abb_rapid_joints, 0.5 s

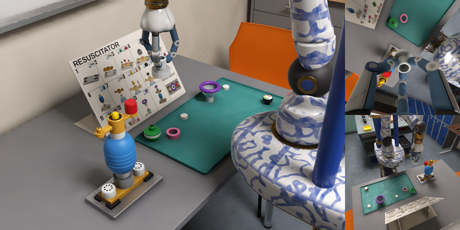R joints -13 7 11 103 -2 70 -157, 423 150 355, 1 -1 -100, -100 -2 -1, 23, tips 0 -17 146, 19 11 147, -17 10 146. Torso joints 522. Base. Camera -248 896 833, 54 -64 -55, -78 -63 -3
MoveAbsJ [-13.2,6.7,10.6,103.3,-2.1,69.8,-156.9], vmax, fine, tool0;
g_MoveTo 22.6;
Set_thumb [0.0,-16.8,145.6];
Set_index [18.9,10.6,146.5];
Set_middle [-16.7,10.1,146.3];
Set_torso [521.5];
Set_base [0.0,0.0,0.0];

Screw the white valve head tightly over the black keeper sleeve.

MoveAbsJ [-24.5,18.0,16.2,88.2,-5.8,74.1,-171.3], vmax, fine, tool0;
g_MoveTo 7.9;
Set_thumb [0.0,3.0,134.6];
Set_index [-11.0,-5.7,126.5];
Set_middle [13.2,-3.1,126.3];
Set_base [-0.1,0.0,0.0];
